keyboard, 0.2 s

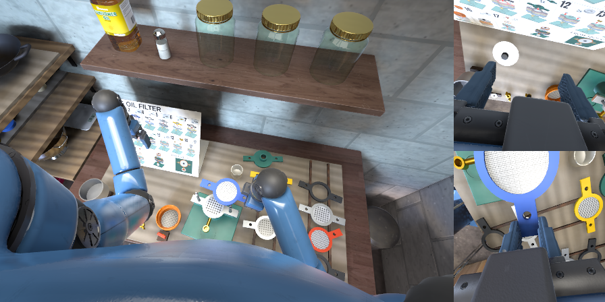R 80 715 218, -13 98 12, 35 -7 93, 27. L -354 704 439, 0 100 0, 98 0 -19, 94. Base. Camera 1734, 0 87 49, 100 0 0

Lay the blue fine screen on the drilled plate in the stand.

R> a28 f3 s12 i1 q1 x27
